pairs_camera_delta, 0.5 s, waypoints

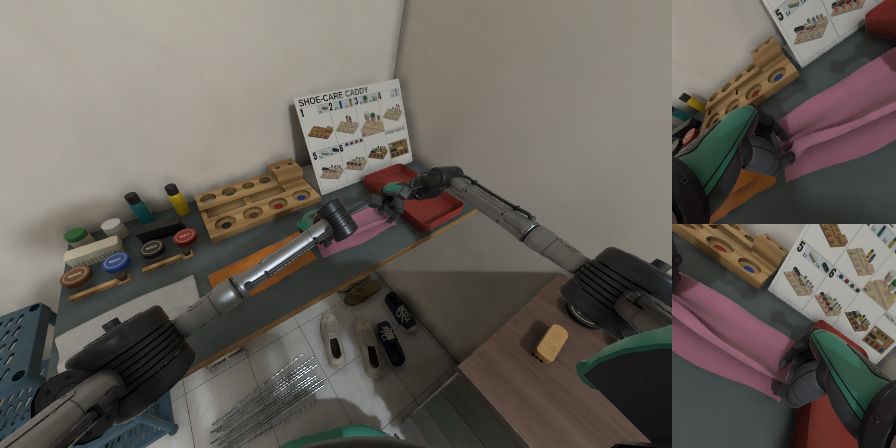R 147 -27 742, -13 71 69, -54 -64 55, 11, tips 15 27 124, 16 63 125, 6 43 70, -10 40 62, -21 40 56. L -33 42 666, 4 63 77, 53 64 -55, 8, tips 15 -34 125, 16 -70 125, 6 -44 69, -10 -41 62, -21 -40 56. Base. Head -12 42. Camera 515, 1 -72 -70

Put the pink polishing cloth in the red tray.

R: position x=+6 y=+8 z=-8 grip=+14 thumb thumb_x=+0 thumb_y=-8 thumb_z=+1 index index_x=-1 index_y=+12 index_z=+0 middle middle_x=+0 middle_y=+1 middle_z=+4 ring ring_x=+0 ring_y=+0 ring_z=+5 little little_x=+0 little_y=-1 little_z=+3 | L: position x=+3 y=+3 z=-4 grip=+18 thumb thumb_x=-1 thumb_y=+16 thumb_z=-1 index index_x=-1 index_y=-4 index_z=+0 middle middle_x=+0 middle_y=+0 middle_z=+5 ring ring_x=+0 ring_y=+1 ring_z=+5 little little_x=+0 little_y=+0 little_z=+3 | base forward=+0 left=+0 turn_left=+0.0 | head pan=-0.1 tilt=+0.0
